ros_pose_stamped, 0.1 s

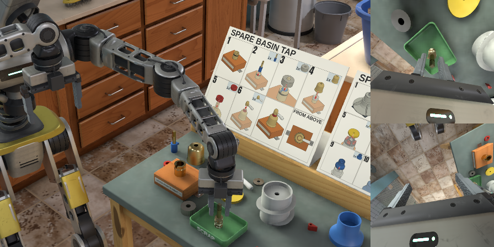R 341 -6 341, 0 0 -100, 0 100 0, 110. L 608 298 60, 0 0 -100, 62 78 0, 30. Base. Camera 1459 -408 1052, -69 48 -55, 57 82 0
right_pose: {position: {x: 0.3411, y: -0.0063, z: 0.3412}, orientation: {x: 0.000, y: 1.000, z: 0.001, w: 0.000}}
right_gripper: {position: 0.1100}
left_pose: {position: {x: 0.6077, y: 0.2979, z: 0.0603}, orientation: {x: 0.330, y: 0.944, z: -0.001, w: 0.000}}
left_gripper: {position: 0.0296}
base: {forward: 0.0000, left: 0.0000, turn_left: 0.000}

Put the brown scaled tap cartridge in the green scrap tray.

left_pose: {position: {x: 0.6077, y: 0.2979, z: 0.0608}, orientation: {x: 0.331, y: 0.944, z: -0.001, w: 0.000}}
left_gripper: {position: 0.0298}
